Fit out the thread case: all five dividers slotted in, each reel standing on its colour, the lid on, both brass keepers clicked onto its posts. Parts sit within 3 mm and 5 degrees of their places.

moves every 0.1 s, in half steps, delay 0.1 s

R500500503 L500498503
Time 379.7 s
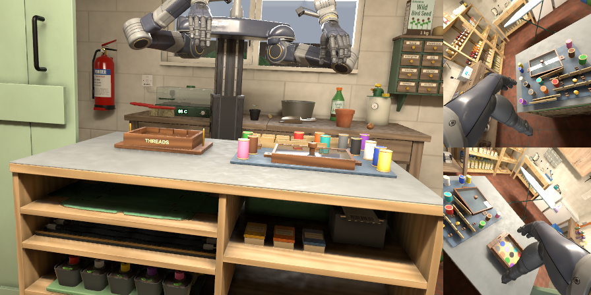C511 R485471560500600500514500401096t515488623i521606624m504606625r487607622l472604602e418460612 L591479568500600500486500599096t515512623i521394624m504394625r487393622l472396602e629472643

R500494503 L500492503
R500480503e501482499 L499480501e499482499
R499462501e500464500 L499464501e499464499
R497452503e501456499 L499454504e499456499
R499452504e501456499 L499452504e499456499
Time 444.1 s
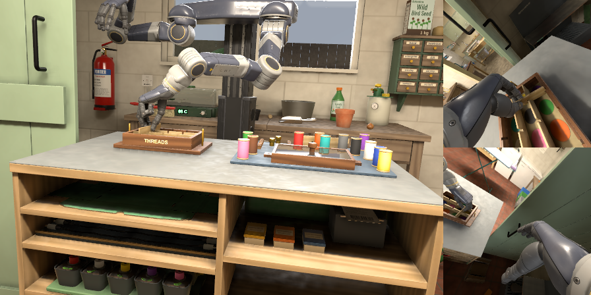C511 R401457604500600500462500407096t515488623i521606624m504606625r487607622l472604602e381449687 L447537531492600501598508480000t514459624i522447624m506446624r490457556l478459551e537491568

L506512500
L506506500
L506500500
L506494500
L506492500
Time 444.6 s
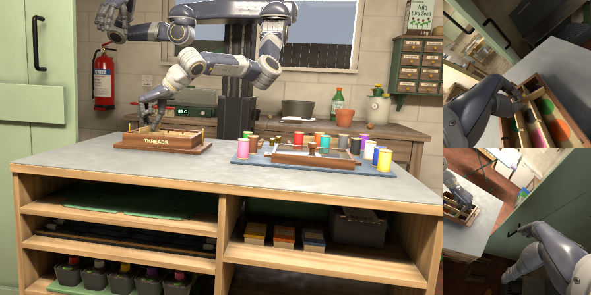C511 R400458604500600500462500407096t515488623i521606624m504606625r487607622l472604602e381449687 L448537531493600502598507480000t514459624i522447624m506446624r490457556l478459551e538491568

hold
hold
hold
L500498500499498499500
L500498500500496497500
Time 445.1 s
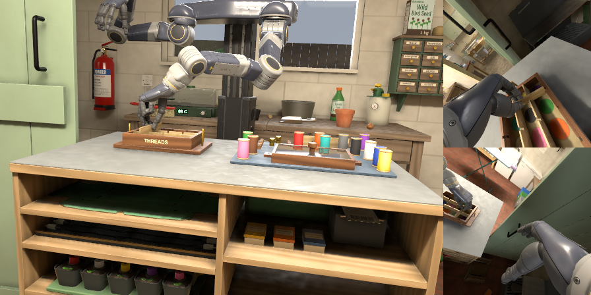C511 R401457604500600500462500407096t515488623i521606624m504606625r487607622l472604602e381449687 L448536531493600502598507480000t514459624i522447624m506446624r490457556l478459551e538491568

L500498500500494497500
L500500500499494499500
L500500500499494499500
L503498500500494497500t508465481i497518491
L503498500
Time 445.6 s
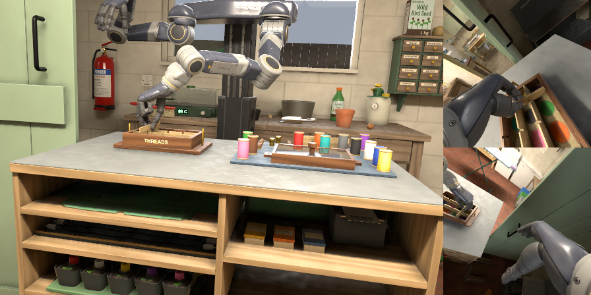C511 R400458604500600500462500407096t515488623i521606624m504606625r487607622l472604602e381449687 L447536531496600501599504486000t514459624i523447624m506446624r490457556l478459551e538490568

hold
hold
hold
hold
hold
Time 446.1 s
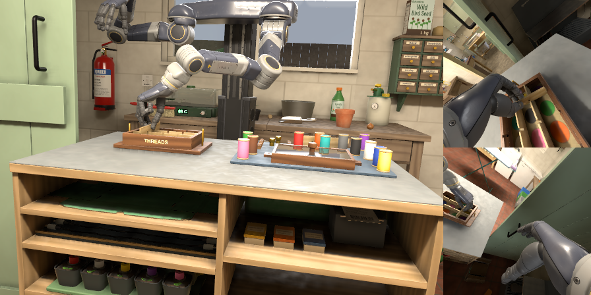C511 R400458604500600500462500407096t515488623i521606624m504606625r487607622l472604602e381449687 L447536531496600501599504486000t515459624i525448624m506446624r490457556l478459551e538490568

L503500503
hold
hold
Lt508464480i494518490
hold
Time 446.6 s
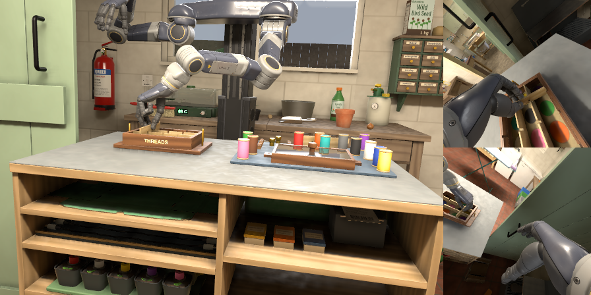C511 R400458604500600500462500407096t515488623i521606624m504606625r487607622l472604602e381449687 L447536531496600501599504486000t515459624i524447624m506446624r490457556l478459551e538490568

hold
L503500503
L501502501497500500500
L503504500
L504504501
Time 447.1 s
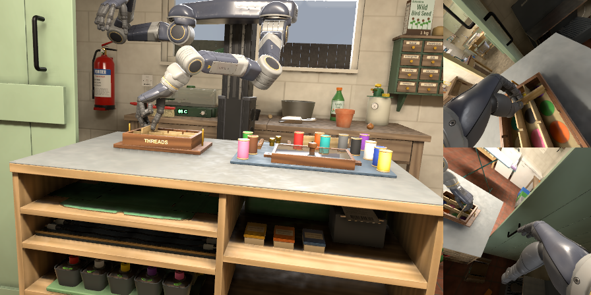C511 R400458604500600500462500407096t515488623i521606624m504606625r487607622l472604602e381449687 L447537531496600500599504486000t515459624i523447625m506446624r490457556l478459551e538491568

L506504500
L506504500
L508504500
L510504499
L511504500
hold
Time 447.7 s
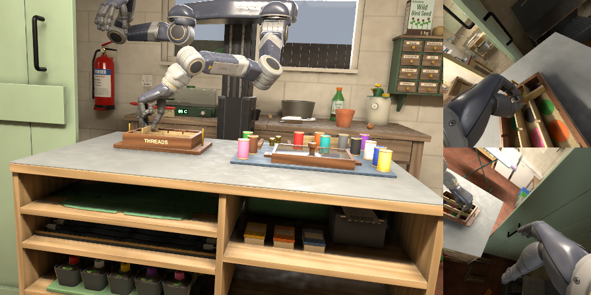C511 R400458604500600500462500407096t515488623i521606624m504606625r487607622l472604602e381449687 L448537531496600500599504486000t515459624i523447624m506446624r490457556l478459551e539491568

L506504500
L503506500
L500506500
L499506501
L497506503
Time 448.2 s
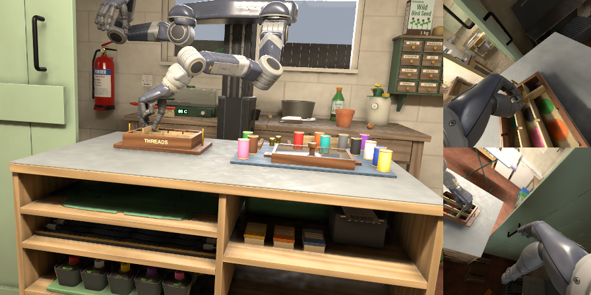C511 R401457604500600500462500407096t515488623i521606624m504606625r487607622l472604602e381449687 L448537531496600500599504486000t515459624i522447624m506446624r490457556l478459551e538491568

L496506501
L499506501
L503508500
L504508499
L506508497
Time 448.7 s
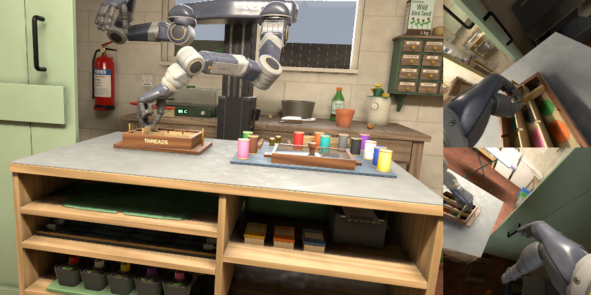C511 R401457604500600500462500407096t515488623i521606624m504606625r487607622l472604602e381449687 L447537531496600500599504486000t515459624i523447624m506447624r490457556l478459551e538491568

L506510500
hold
L506510503
hold
L506512503
L504514501
L506518500
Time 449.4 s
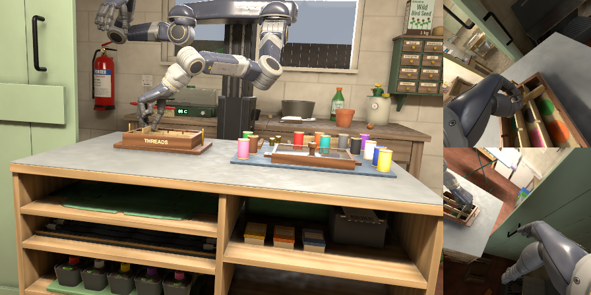C511 R401458604500600500462500407096t515488623i521606624m504606625r487607622l472604602e381449687 L447537531495600500599504486000t515459624i522447624m506447624r490457556l478459551e538491568

L506520500t507464480i497518491
hold
hold
L506512500e500496497
L506506500e501494496
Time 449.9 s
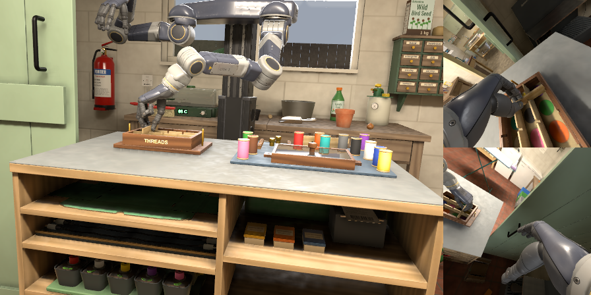C511 R401457604500600500462500407096t515488623i521606624m504606625r487607622l472604602e381449687 L447537531495600500599505486000t515459624i522446624m506447624r490457556l478459551e538491568

L506498500
L506494500
L503492500
hold
L504496501
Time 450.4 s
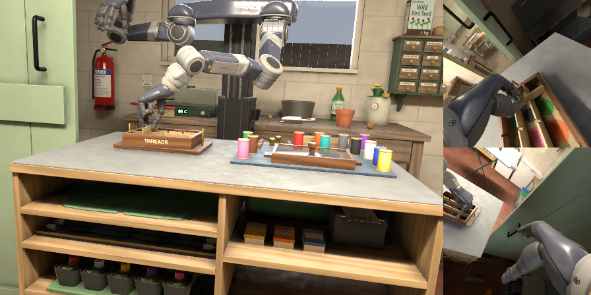C511 R400458604500600500462500407096t515488623i521606624m504606625r487607622l472604602e381449687 L448536531496600500599504486000t515459624i522446624m506446624r490457556l478459551e538490568

hold
hold
L501500501500502500500
L501498501500506500500
L501498501500506500500
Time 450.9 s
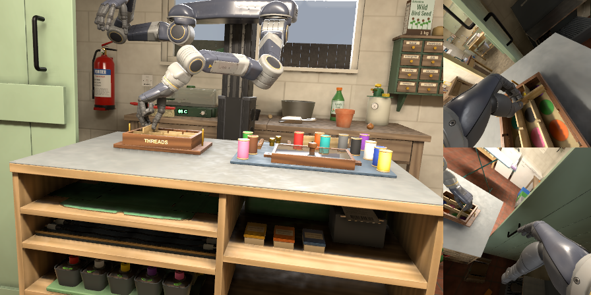C511 R400458604500600500462500407096t515488623i521606624m504606625r487607622l472604602e381449687 L448536531496600500599504484000t515459624i522446625m506447624r490457556l478459551e538490567

L501498501500506500500
L501498501500506500500
L501498501499506501500t506465480
hold
hold
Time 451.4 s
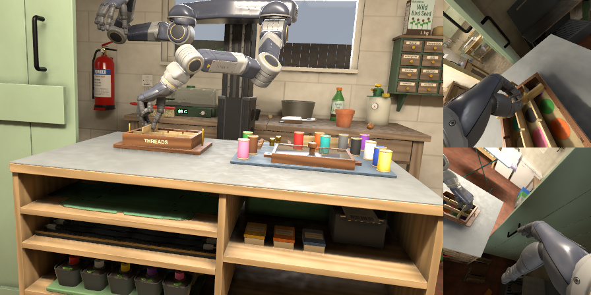C511 R400458604500600500462500407096t515488623i521606624m504606625r487607622l472604602e381449687 L447536531496600500598504479000t515459624i522446625m506447624r490457556l478459551e537489567

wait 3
L503500500
hold
hold
L503498500500502500500
L503498500500504500500
L503498500500506500500
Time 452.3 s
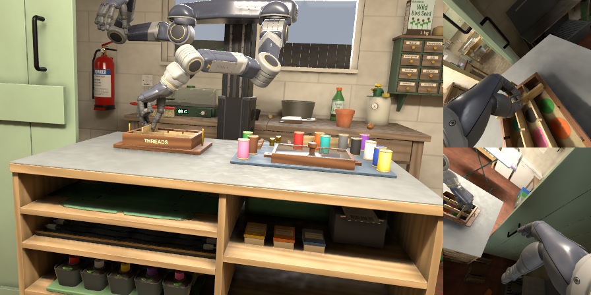C511 R401458604500600500462500407096t515488623i521606624m504606625r487607622l472604602e381449687 L447536531496600500597504478000t515459624i522446625m506447624r490457556l478459551e536489567

L503498500500506500500t505465481
hold
hold
L503500500499504501500
L500502500499508501500
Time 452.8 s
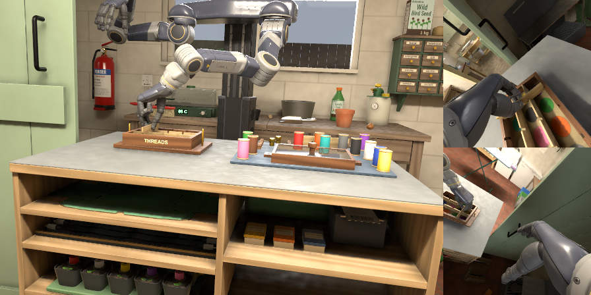C511 R401458604500600500462500407096t515488623i521606624m504606625r487607622l472604602e381449687 L448536531496600500597504474000t515459624i522446625m506447624r490457556l478459551e535488567

L500504500
L503506500
L506504500
L507502499
L510504499
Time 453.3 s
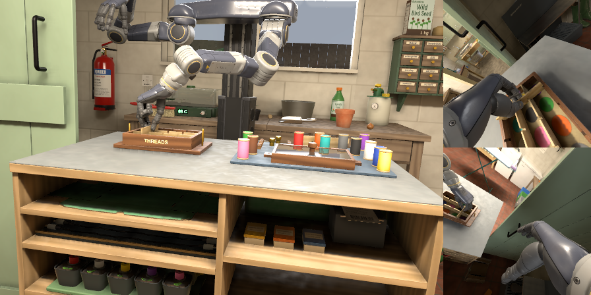C511 R400458604500600500462500407096t515488623i521606624m504606625r487607622l472604602e381449687 L447537531496600500596504472000t515459624i522445625m506447624r490457556l478459551e535488567

L510504499
L511504497t503465481m499515491
hold
hold
L504502499
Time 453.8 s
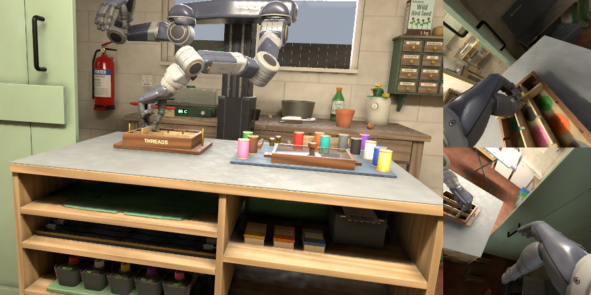C511 R400458604500600500462500407096t515488623i521606624m504606625r487607622l472604602e381449687 L448537531495600500596505472000t515458624i522445625m505446624r490457556l478459551e535488567

L501502499
L499502499
L499500499499500501500
L499500499
hold
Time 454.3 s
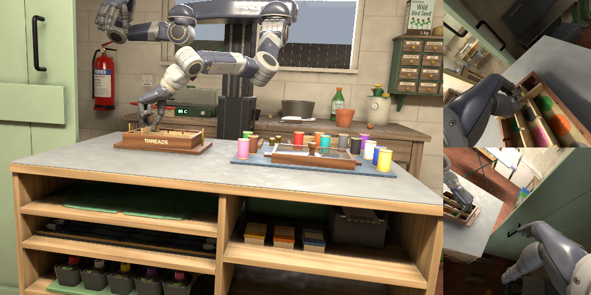C511 R401457604500600500463500407096t515488623i521606624m504606625r487607622l472604602e381449687 L448538531495600500596505472000t515459624i522445625m505447624r490457556l478459551e535488567

L501502496
L503502494
L504502496
hold
L504500501
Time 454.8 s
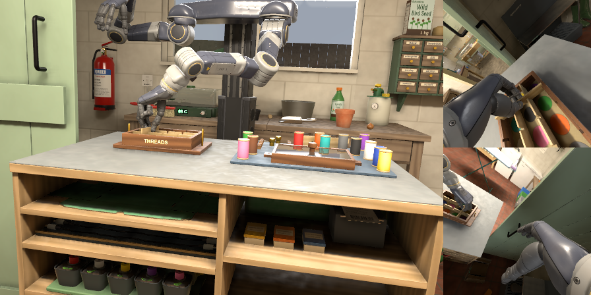C511 R400458604500600500462500407096t515488623i521606624m504606625r487607622l472604602e381449687 L448538530495600500596505472000t515459624i522445625m505447624r490457556l478459551e535488567

L504500504
L506500506
L504502504
L504504501
L503508500
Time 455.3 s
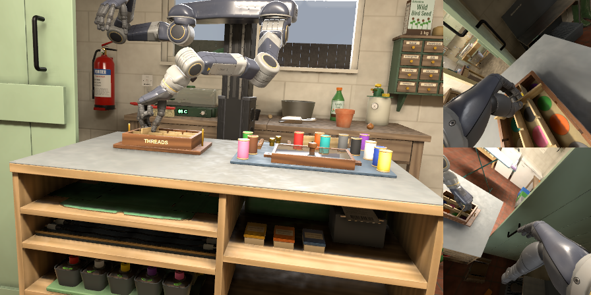C511 R400458604500600500462500407096t515488623i521606624m504606625r487607622l472604602e381449687 L448538530495600500596505472000t514459624i522445625m505447624r490457556l478459551e535489568

L503510500
hold
L504510501
hold
hold
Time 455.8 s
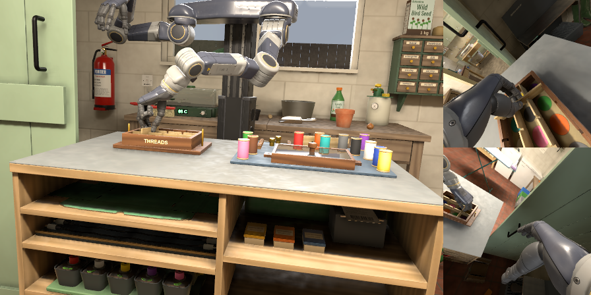C511 R401458604500600500462500407096t515488623i521606624m504606625r487607622l472604602e381449687 L448538530494600500596505472000t514459624i522445625m505447624r490457556l478459551e535489568

L504506501504500499500
L504502499507500499500t503466481m500515492
L503498497507500499500
L503494497507500499500
hold
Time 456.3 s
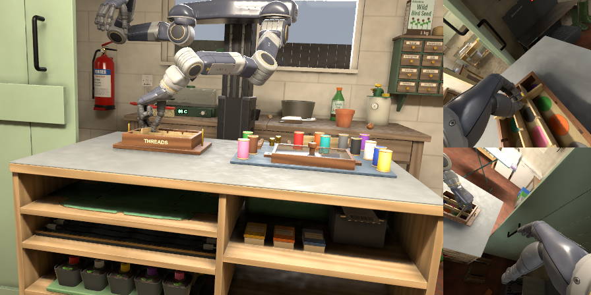C511 R400458604500600500462500407096t515488623i521606624m504606625r487607622l472604602e381449687 L448538530496600505596506472000t514459624i522445625m505447624r490457556l478459551e533487567

L504498499
L504500499
hold
L504502501
hold
L504502504
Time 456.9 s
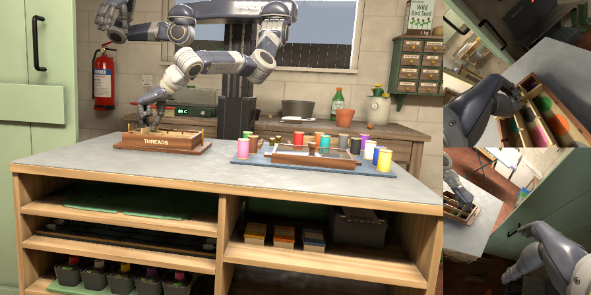C511 R400458604500600500462500407096t515488623i521606624m504606625r487607622l472604602e381449687 L448538530496600505596506472000t514459624i522445625m505447624r490457556l478459551e532487567

hold
L504502504
L503504503
L501506501
L503508500
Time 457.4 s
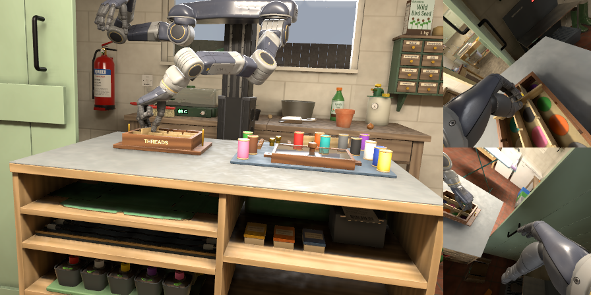C511 R401457604500600500462500407096t515488623i521606624m504606625r487607622l472604602e381449687 L448538530495600505596506472000t514459624i522445625m505447624r490457556l478459551e532487567

L504508501
hold
hold
L504502501
L504494501
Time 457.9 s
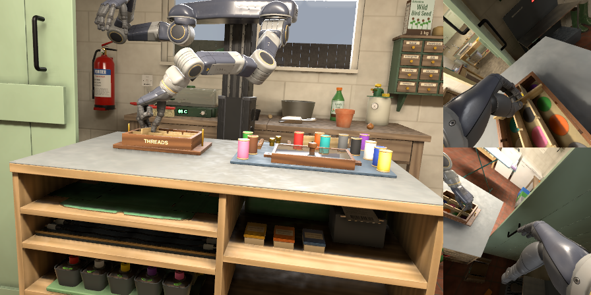C511 R401458604500600500462500407096t515488623i521606624m504606625r487607622l472604602e381449687 L448538530495600505596506472000t514459624i522445625m505447624r490457556l478459551e532487567

L504488501
L503482503
L503486503
hold
hold
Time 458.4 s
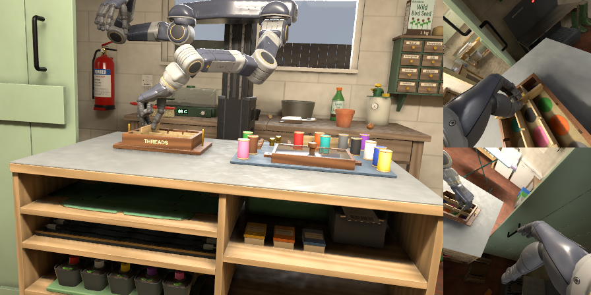C511 R401458604500600500462500407096t515488623i521606624m504606625r487607622l472604602e381449687 L448536530496600505596506472000t514459624i522445625m505446624r490457556l478459551e533486567

hold
hold
hold
L503498503
Lt502466481
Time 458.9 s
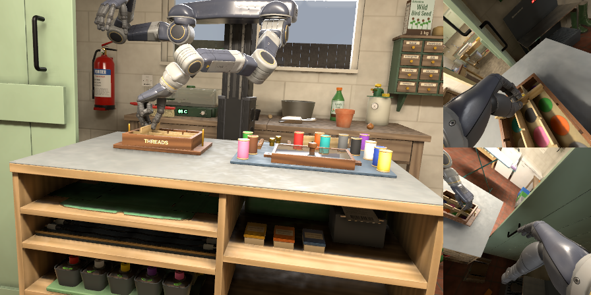C511 R400458604500600500462500407096t515488623i521606624m504606625r487607622l472604602e381449687 L448536530496600505596506472000t514459624i522445625m505446624r490457556l478459551e533486567

L503498503
hold
L503498503
hold
L503498500503500500500
L501500499507502501500
L501502499509502503500
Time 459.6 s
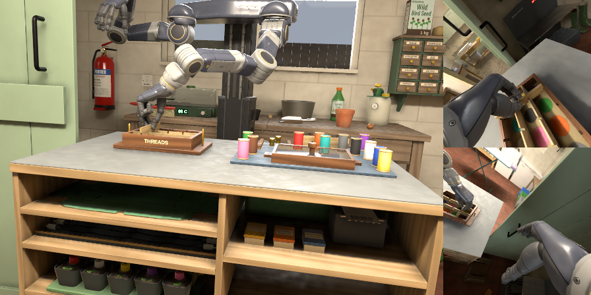C511 R401458604500600500462500407096t515488623i521606624m504606625r487607622l472604602e381449687 L448536530495600508596507472000t513459624i522445625m505446624r490457556l478459551e531485567

L503504500
L503504500
L506502500
L508500500
L510500501
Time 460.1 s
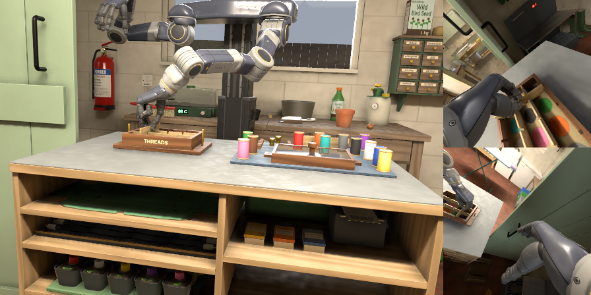C511 R400458604500600500462500407096t515488623i521606624m504606625r487607622l472604602e381449687 L448537529495599510596508472000t513458624i522445625m505446624r490457556l478459551e530485567

L510500501
hold
hold
L503500503
L500502503
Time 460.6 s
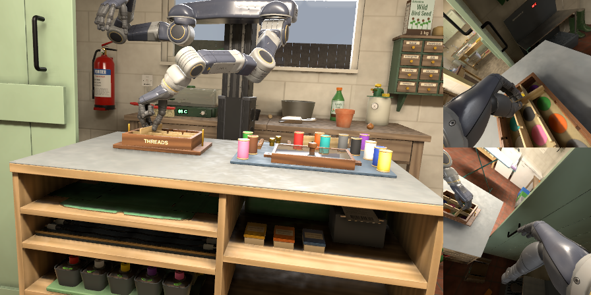C511 R400458604500600500462500407096t515488623i521606624m504606625r487607622l472604602e381449687 L449537529495599510596508472000t513458624i522446625m505446624r490457556l478459551e531485567

L497502503
L496500504
L494502503
hold
L503502500
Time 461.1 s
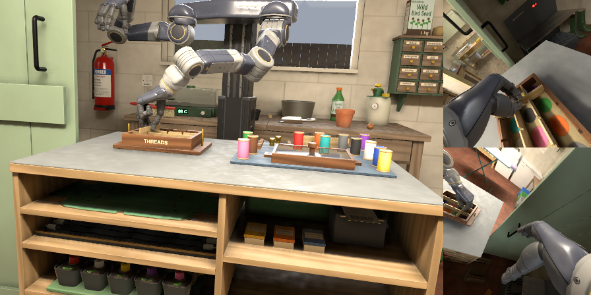C511 R401458604500600500462500407096t515488623i521606624m504606625r487607622l472604602e381449687 L448537529495599510596508472000t513459624i522445625m505446624r490457556l478459551e530485567

hold
L507504499
hold
L507504501
L507504504
L509506506
